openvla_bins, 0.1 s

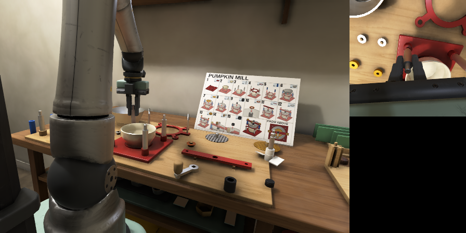R -160 -16 766, -4 97 26, 99 8 -12, 17. Base. Camera 1117, 5 -96 -26

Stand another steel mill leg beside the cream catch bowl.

128 130 129 128 128 128 0 128 128 128
